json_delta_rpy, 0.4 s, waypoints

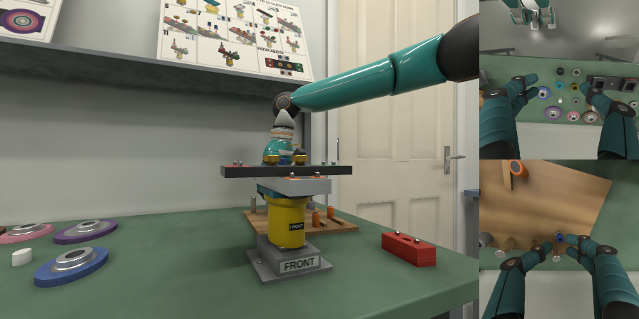R 562 -246 63, 10 10 -99, -13 99 8, 19, tips 0 -19 146, 12 17 147, -12 18 147. L 320 210 233, 0 -1 -100, 4 100 -1, 64, tips 0 41 145, 12 -40 147, -12 -40 147. Base. Head -18 0. Camera 185 -28 160, 95 -31 0, -31 -95 0

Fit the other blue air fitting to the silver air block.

{"right": {"position": {"x": 0.5, "y": 1.2, "z": -24.9}, "rotation": {"roll": 0.5, "pitch": -0.2, "yaw": 0.5}, "index": {"index_x": 0.0, "index_y": 0.5, "index_z": -0.5}, "middle": {"middle_x": 0.0, "middle_y": 0.6, "middle_z": 0.2}}, "left": {"position": {"x": 0.1, "y": 0.0, "z": 0.0}, "thumb": {"thumb_x": 0.0, "thumb_y": -0.3, "thumb_z": 0.1}, "index": {"index_x": 0.0, "index_y": 0.5, "index_z": 0.0}, "middle": {"middle_x": 0.0, "middle_y": 0.5, "middle_z": 0.0}}, "base": {"forward": -0.1, "left": 0.2, "turn_left": 0.0}, "head": {"pan": 0.1, "tilt": 0.0}}
